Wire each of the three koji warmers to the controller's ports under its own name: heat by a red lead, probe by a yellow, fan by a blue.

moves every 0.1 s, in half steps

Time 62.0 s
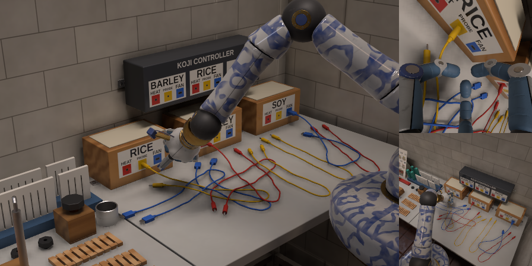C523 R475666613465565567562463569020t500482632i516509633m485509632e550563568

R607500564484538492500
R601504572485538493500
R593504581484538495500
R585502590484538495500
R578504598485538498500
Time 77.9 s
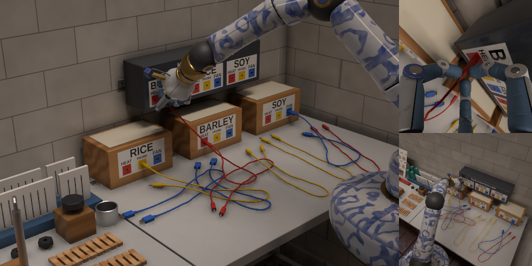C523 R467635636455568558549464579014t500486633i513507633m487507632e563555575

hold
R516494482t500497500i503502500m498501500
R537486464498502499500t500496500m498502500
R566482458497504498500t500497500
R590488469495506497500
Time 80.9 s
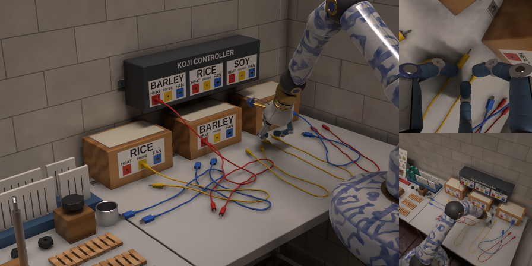C523 R547676676483584552569473567025t500479633i517510633m483510632e579561596

R497506508502508501500
R496508507502506501500
R494508506501506498500
R497506508501508498500
R497506508502506501500
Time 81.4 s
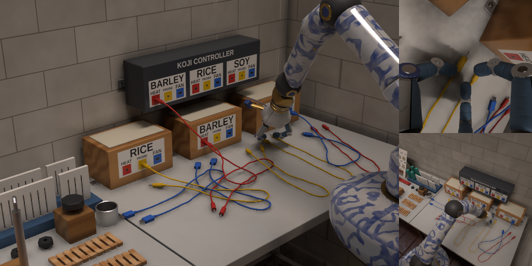C523 R546678678486583553573472563028t500478633i519511633m481511633e575564596

R497506505502506501500
R499506506500506500500
R497506508500506500500
R497508508502506501500
R497508505502506501500
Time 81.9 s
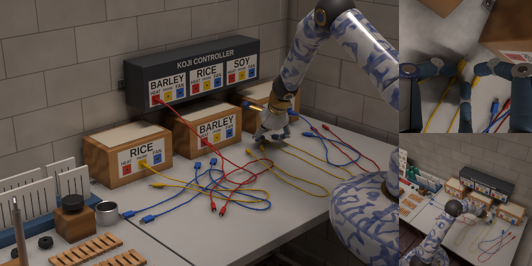C523 R546680679489583555577472558028t500478633i519511633m481511633e572566596

R497508505500506500500
R501508506500504500500
R501510503
R497510498
R500508500
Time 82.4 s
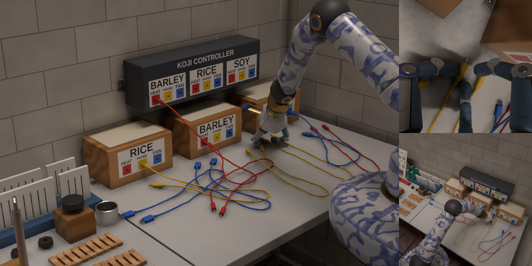C523 R545683680490583555578472556028t500478633i519511633m481511633e570569596

R500506500
R502506501
R500506500
R500500500
hold
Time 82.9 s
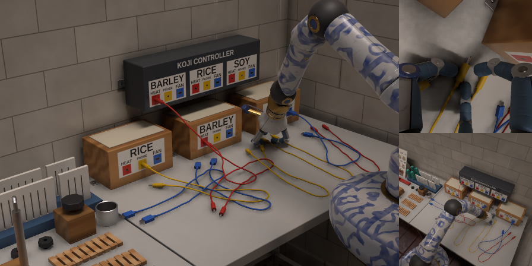C523 R545683680490583555578472556027t500479632i519511633m481511632e569570596

hold
hold
Rt500499501
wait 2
R501502498501492498500
R500504496501482498500t500501500i499499500m501499500
R501506491501474498500i499499499
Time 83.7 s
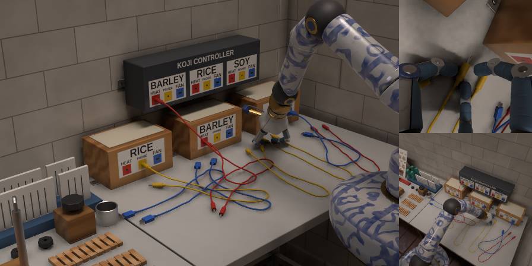C523 R546683680488583555576472559027t500479633i519511633m481511632e566570594

R503508492501472498500t500503499i496497498m504498498
R503510495501470498500t500504498i493496496m506496496
R505512496501470498500m506496497
R505514496501470498500t500502499
R505516496502470497500t500501500i497498499m503498499
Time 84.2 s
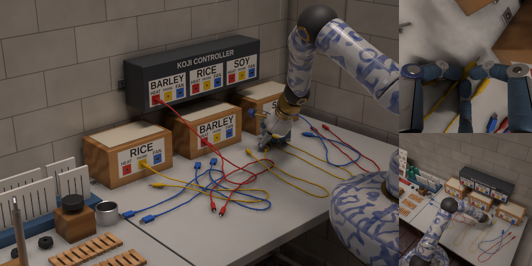C523 R546684678473582550557472577012t500486629i512507629m488507629e562572592

R504516498502478497500t500501501
R503514499t500500502i498499500m501499500
Rt500500502i498499500m502498500
R503512502501498498500t500500502i498499500
Rt500500502i498499500m502497500
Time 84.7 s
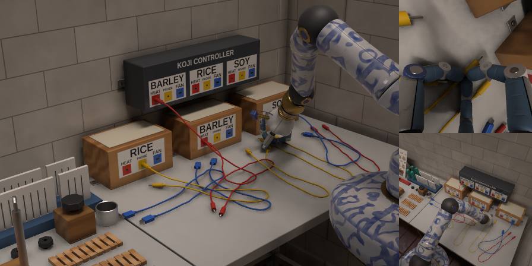C523 R546684677469583547549472582007t500489629i510505629m490508629e563573593

hold
Rt500501500i498499500m502496499
Rt500502500m503496498
Rt500504498i495497498m506494496
R504514505t500505498m506494495
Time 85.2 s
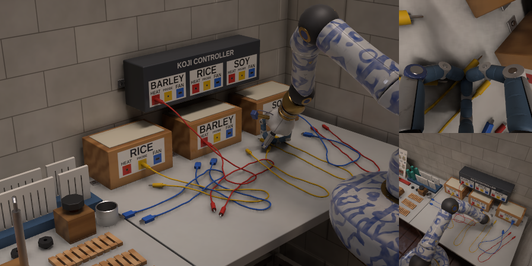C523 R546684677468583547549472583006t500489630i508505628m491507630e563573593

R503510507
R504504505t500506498i496498499m506494496
R504494505i496498499
R503482502m507494495
R500470500t500504498i497498499m506495496
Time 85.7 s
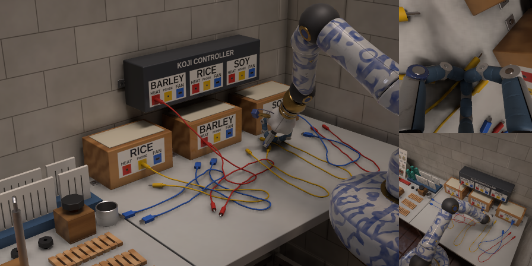C523 R547683678469583547549472583002t500490631i506503628m492506631e563571593

R500462500i498499500m505496497
R500472500t500504498
R500486500i497499499
Rt500505498m506495496
hold
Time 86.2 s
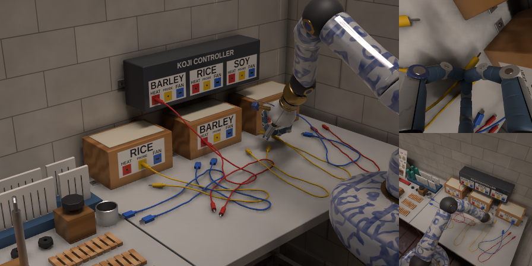C523 R546677677469583547549471583001t500490631i506503629m492506632e565568591

Ri496498498m506495495
R505484503t500506496i494497497m508494494
R513464510502500501500t500507496
R533452523503500502500i494497496
R560450537507500504500m509493493
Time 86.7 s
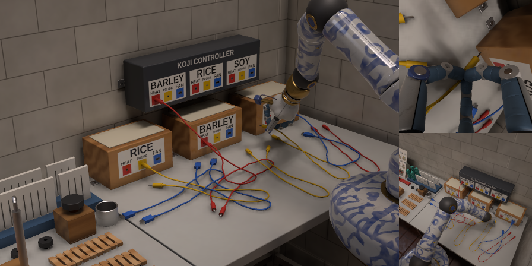C523 R550671680468582548549471582001t500491632i505503630m492506632e567564591

R580462545509500505500
R592480545509500508500
R579508551509500508500
R550532559509500508500
R517542553t500508495i493496495m510492492
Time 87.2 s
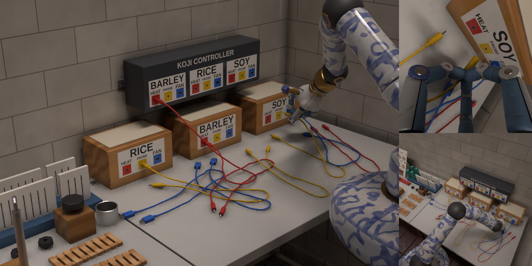C523 R569669693463576554551467580001t500491632i505503630m492506633e578567600

R493538538503502502500t500509494i491495494m511492491
R486524519t500510493i490494492m512491489
R493510507m513491489
Rt500509494i492495494m511492491
Rt500508495i493496495m509493492
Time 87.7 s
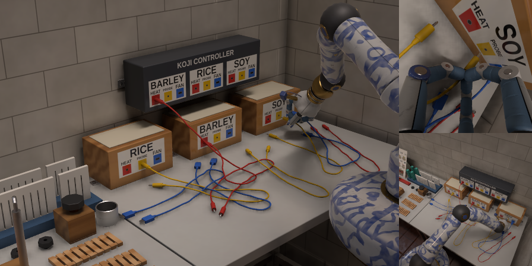C523 R567675699463575556552467579001t500491633i505503630m492506633e578574604

R498500499
R499498502502498501500
R500496507504496505500
R498496511
R494498510
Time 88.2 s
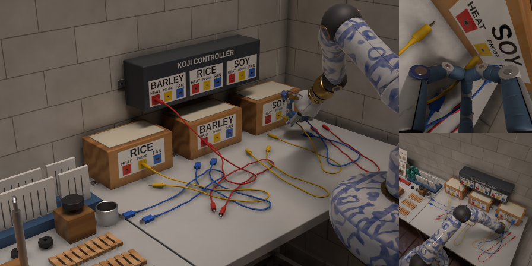C523 R567674700461573556551466579001t500491633i505503631m492506633e579575605

R490500508
R492500509
R496500507
R498500503
Rt500509494i492495494m511492491
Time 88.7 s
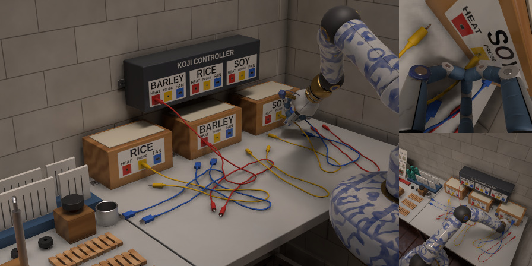C523 R566674702461573556551466579000t500491633i505503631m492506633e579576606

Rt500510493i491495493m512491490
Rt500511492i489494491m513491488
hold
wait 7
R497500501502500501500
R496500502505500503500
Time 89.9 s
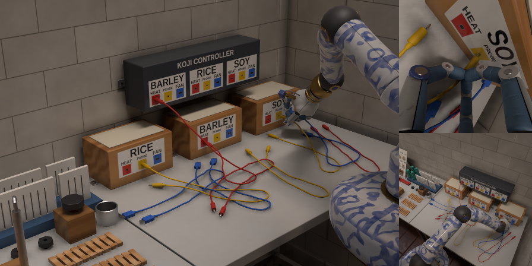C523 R566674702461572557551466579000t500491633i505503631m492506633e579576606

R493500507509500508500
R492500509509500508500
R490500513
R490500513
R487498513
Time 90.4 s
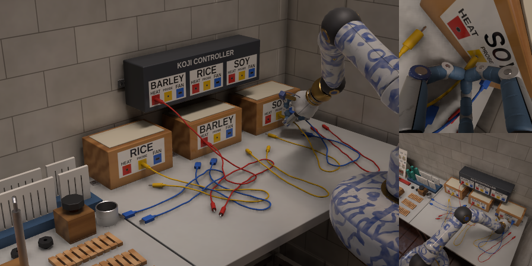C523 R565674703458568560553464577000t500491633i505503630m492506633e579577607

R486500515
R483500516
R482500517
R480500518
R483500516
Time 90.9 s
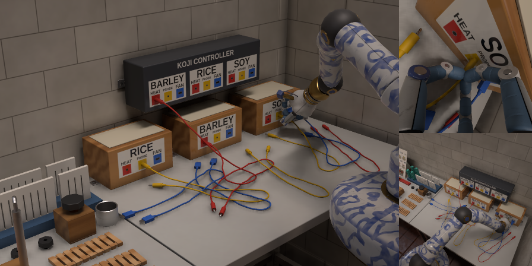C523 R563674705458568560553464577001t500490633i504503629m491505633e579578607

R481500519
R478500524
R477500526
R499502502500500500500i491495494m515492489
R498502499502500501500t500512494i492495495
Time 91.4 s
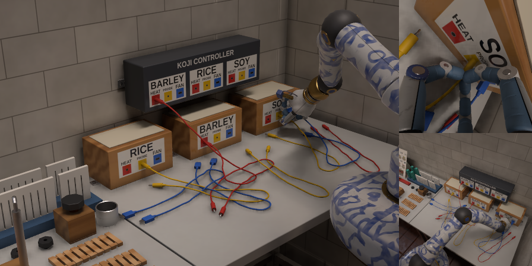C523 R563674705458568560552464577001t500489632i503502628m490505633e579578607

hold
R495502504
hold
hold
R497500501
R499500497
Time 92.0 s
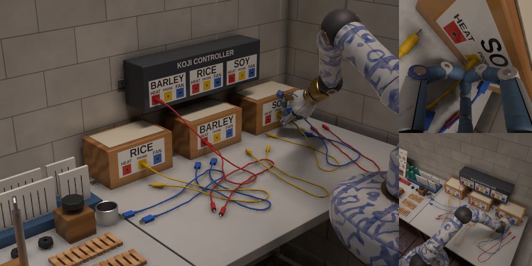C523 R563674705458568560552464577001t500490633i504503630m491506633e579578607

R501500498
hold
Rt500508495i494496496m511493492
Rm511493491
hold
Ri494496495
Rt500507495i495497496m510493492
R501500498t500502497i501500499m505496495
Rt500497499i506503502m499500498
Rt500495499i508504502m496501499
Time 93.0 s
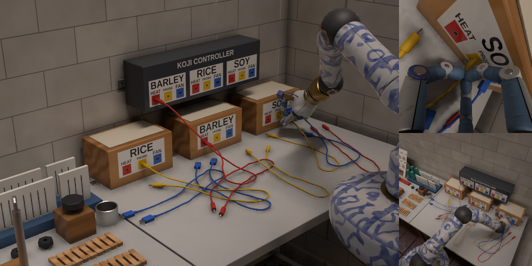C523 R564674704458568560552464577004t500490632i507504631m491506632e579578607

Rt500494500m495501499
Rt500496500
Rt500499500m498501500
R500500500
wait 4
R516488482t500497500i503502500m497502500
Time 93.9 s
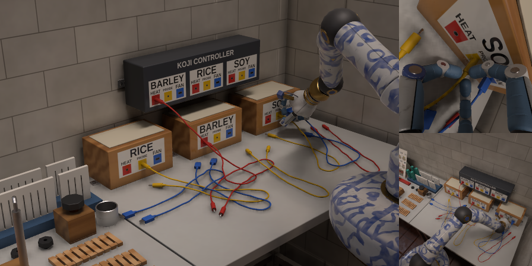C523 R563674704458568560553464577013t500485632i512507632m487507632e579578607

R529474461500502500500
R532462433498506499500
R520460414495510497500
R481470406490514494500i501500500
R436486409486520492500
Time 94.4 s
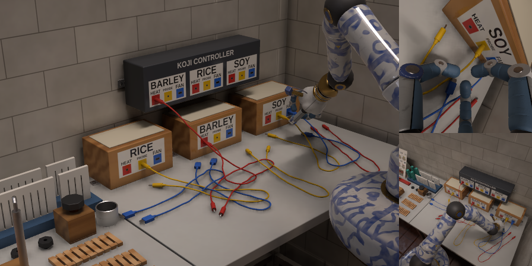C523 R568666686463570561557465574020t500483632i515509632m484509632e577562595

R409498415485524493500
R401502417485524493500
R399504421485524493500
R399510424485524493500
R407528426486522496500
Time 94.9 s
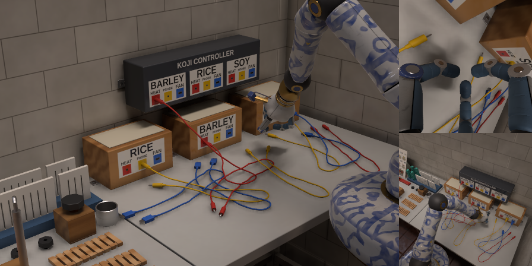C523 R543667665481580557570470565020t500482632i516509632m484509632e564555577

R423548431488518497500
R448554447490512496500
R472546466495506497500
R491526485
hold
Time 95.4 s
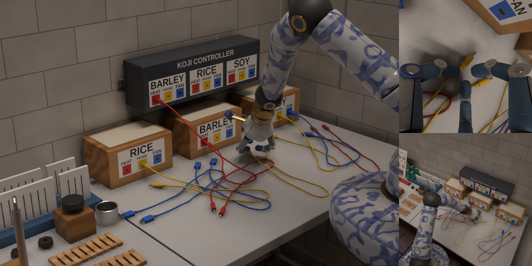C523 R531678653489584554576473559020t500482632i516509632m484509632e553562572

hold
R502500501
R500502500
R497506505502496501500
R495512511503492502500
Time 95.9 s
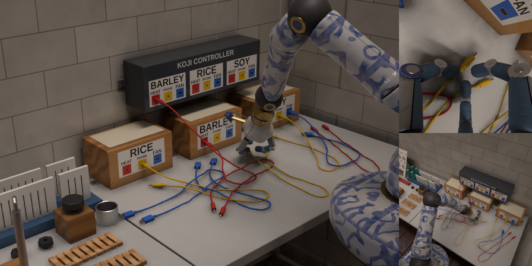C523 R531679653488583554575473560020t500482632i516509632m484509632e553563572

R495516511
R497520505502496501500
R498516503
R500514500t500502500i498499500m502499500
R500510500t500501500i498499499m501499500
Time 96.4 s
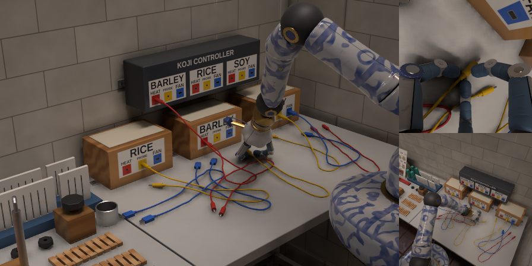C523 R530683655485583554573472562020t500482632i516509632m484509632e549568572

R502510501t500503499i496498498m504498498
R501510503t500504500i496498500m503498500
R501512503t500504501
Rt500503501i501501501m502498501
Rt500503501m502497501
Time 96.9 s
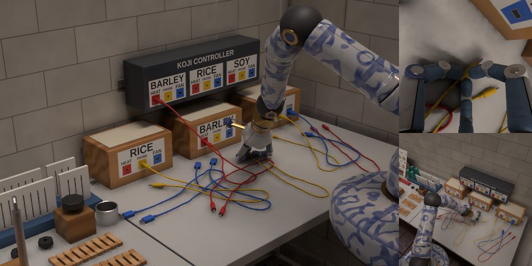C523 R530684655485583554573473562010t500488632i512507632m489508631e549568572

Rt500504501m502497501
Rt500504501m502497501
Rt500499500i499499500m499498500
Rt500501498i496497498m501497498
Rt500502497i494496497m503495496
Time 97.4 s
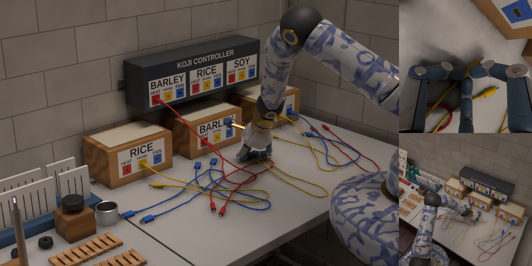C523 R530684655485583554574473562008t500491632i513507632m491507632e549568572

Rt500501499i496498498m502497498
Rt500502498m502497497
Rm503496497
hold
hold
R500504504t500504497i497499500m505494495
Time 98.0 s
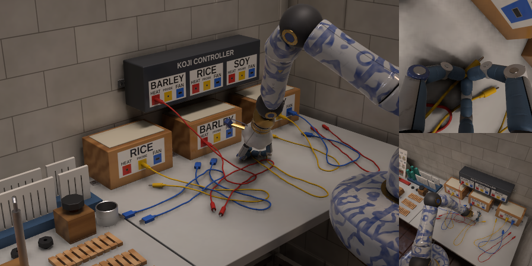C523 R530684655485583554574472562006t500490632i510506630m491507632e549569572

R500500504501500498500t500505497i497498500m506494494
R500496504t500506496i496498499m507493493
R500490500m508493493
R502482497t500506496i494496497m508494494
R503474492t500505497i496498498m506495495
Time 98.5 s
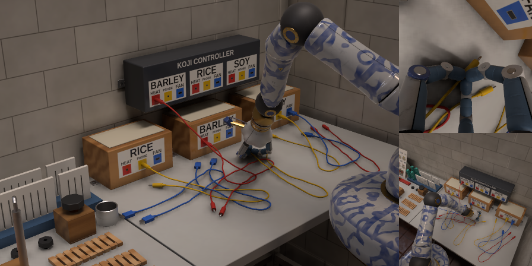C523 R530683656486582555573472562003t500491632i507504629m491506631e549567572

R504466490m506495496
R503464492t500505497
R500476496
hold
R500498500
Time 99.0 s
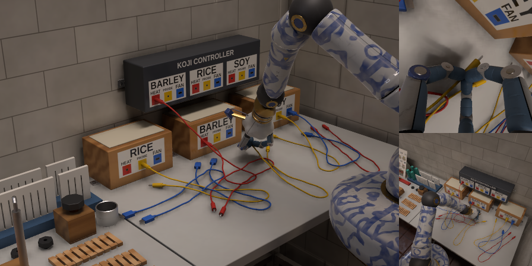C523 R531676654486582555573472562002t500491632i506504628m492507632e553561570

hold
hold
hold
hold
hold
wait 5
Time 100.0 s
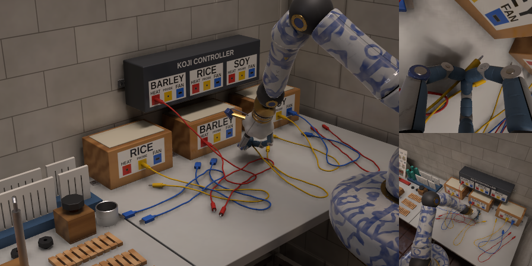C523 R531676654486582555573472562002t500491632i506504628m492507632e553561570

R493474500500496500500t500506497i497498499m507494495
R485452498502488501500t500506496i496497498m508493494
R474450481505470503500t500507496m509493493
R461468469508452503500e510476476
R450500478508450503500e491506495
